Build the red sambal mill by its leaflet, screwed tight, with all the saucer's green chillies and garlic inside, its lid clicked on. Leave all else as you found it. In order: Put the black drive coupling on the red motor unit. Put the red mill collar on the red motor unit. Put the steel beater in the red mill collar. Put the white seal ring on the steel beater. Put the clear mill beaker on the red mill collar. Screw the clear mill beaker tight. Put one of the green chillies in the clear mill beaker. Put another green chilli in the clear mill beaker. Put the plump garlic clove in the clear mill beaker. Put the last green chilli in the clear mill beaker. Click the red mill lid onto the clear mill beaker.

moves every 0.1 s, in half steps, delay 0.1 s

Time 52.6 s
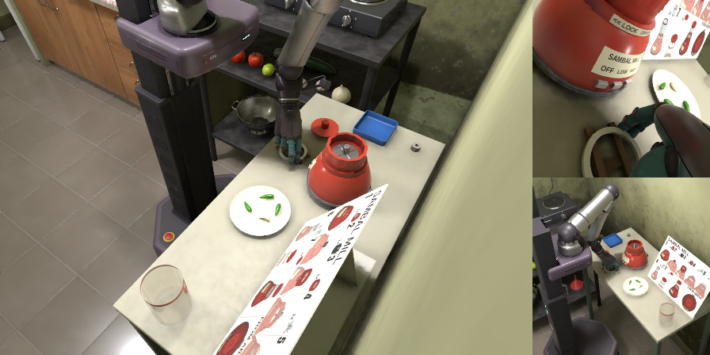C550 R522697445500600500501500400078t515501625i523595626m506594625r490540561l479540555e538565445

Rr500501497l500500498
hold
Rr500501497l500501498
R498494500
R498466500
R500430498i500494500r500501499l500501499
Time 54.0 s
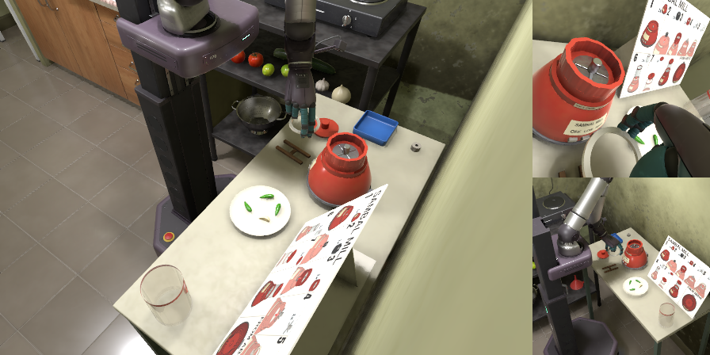C550 R529662438500600500505500400078t515501625i524594625m506594625r490542556l478542551e515527443

R587434402500492500500
R592462397
R587502404500494500500
R572534418
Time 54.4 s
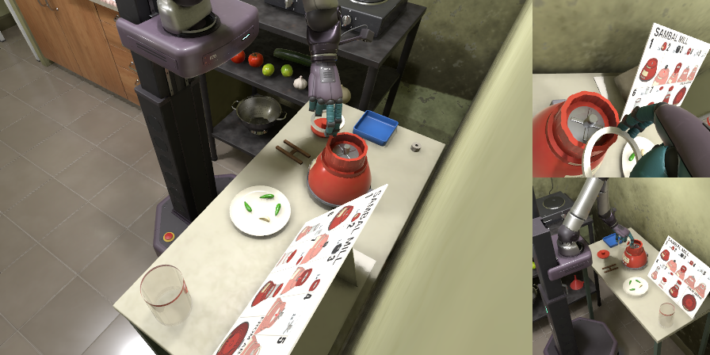C550 R540651427500600500508500400078t515501625i524594625m506594625r490542556l478542551e504518440

R546540445500496500500
R523528469
hold
hold
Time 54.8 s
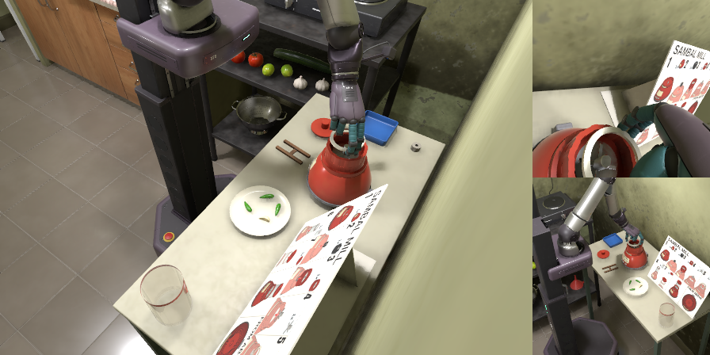C550 R551656414499600500511500401078t515501625i524594625m506594625r490542556l478542551e508524435

R498500499500500498500
hold
hold
hold
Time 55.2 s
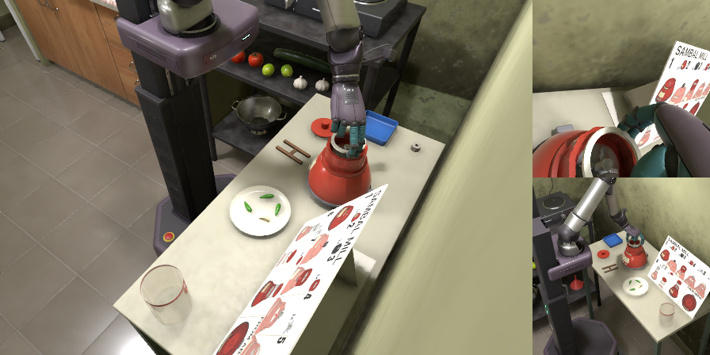C550 R552656414500600500511500401078t515501625i524594625m506594625r490542556l478542551e508525435

R498502500500500502500t501512500i500495501m499494500r500501499
R498504500499500504500
R500506502
R500508502499500504500
R500508500499500504500
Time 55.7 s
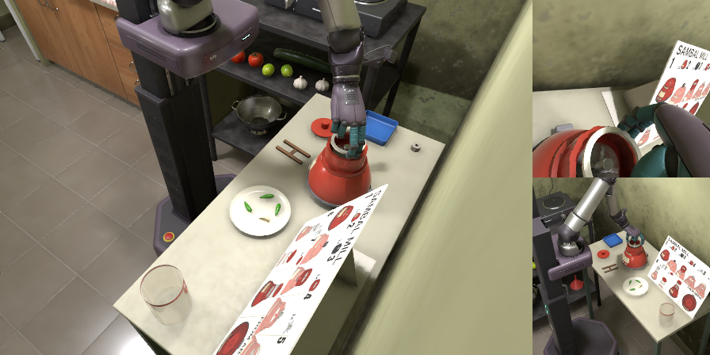C550 R552657414498600500511500401078t516501624i524595626m505594625r490543556l478542551e509525435

R498508500
R498506499
hold
hold
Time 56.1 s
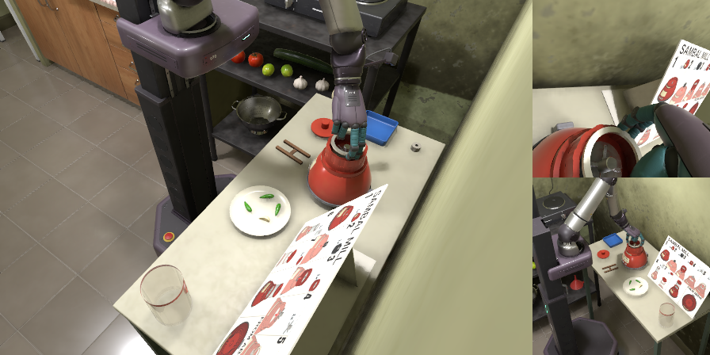C550 R552658414496600500511500401078t516501624i524595626m505594625r490543556l478542551e511527434

hold
Rt500508501i500496501m500495500
R496500501t500503500i500499500m500498500
Rt500499500i500501500m500501500
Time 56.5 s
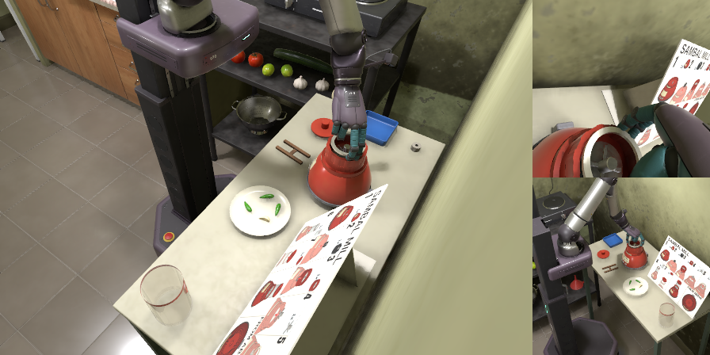C550 R552658414496600499511500401078t516501625i524595626m505594625r490543556l478542551e511527434

Rt500497500i500504500m500504500
Rt500495500i500505500m500506500
R498500499t500492500i500505500m500509500r500498504l500499501
Rm501508500l501498505
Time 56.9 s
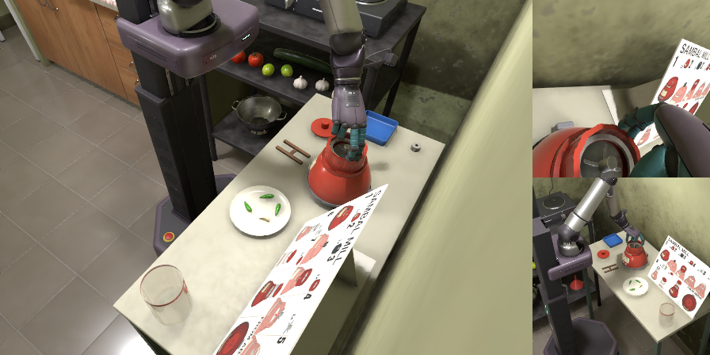C550 R552658414496600499511500401088t515497624i524600626m505599626r490543556l478542551e511527434

R498500499m501502500r500498507l500499504
R495496497t500496499i500504499m501503500l500499503
R490474484r500500504l500500502
R479450464r500500502
